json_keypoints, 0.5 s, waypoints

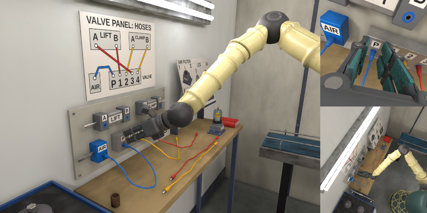R 898 -90 164, 88 4 -48, 3 -100 -2, 26. Camera 382 558 485, 50 -83 -24, -86 -51 0
{"arm": {"points": [793.0, -94.3, 221.0, 897.8, -67.2, 164.3, 899.2, -112.8, 163.5]}}

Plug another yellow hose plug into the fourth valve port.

{"arm": {"points": [748.8, -112.6, 271.2, 826.4, -56.9, 194.1, 843.7, -105.4, 193.7]}}
